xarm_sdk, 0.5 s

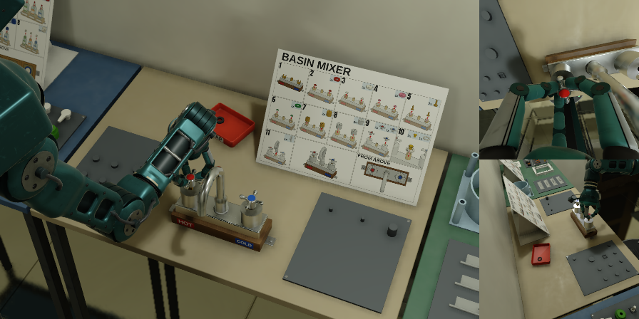R 548 61 139, 0 0 -100, -51 -86 0, 17, tips 0 -10 147, 17 10 152, -17 10 152. Base. Camera -328 -642 1383, 58 37 -73, 54 -84 0
arm.set_servo_cartesian([548.0, 61.5, 138.6, 179.8, 0.0, -30.9])
arm.set_gripper_position(96)
arm.move_thumb(0.0, -10.0, 147.3)
arm.move_index(17.5, 10.1, 151.5)
arm.move_middle(-17.2, 9.9, 152.0)
base.move(0.0, 0.0, 0.0)

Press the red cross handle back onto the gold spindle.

arm.set_servo_cartesian([547.7, 61.5, 134.0, 179.9, -0.1, -30.9])
arm.set_gripper_position(12)
arm.move_thumb(0.0, -8.9, 146.9)
arm.move_index(1.5, 2.1, 143.5)
arm.move_middle(-0.3, 0.6, 143.0)
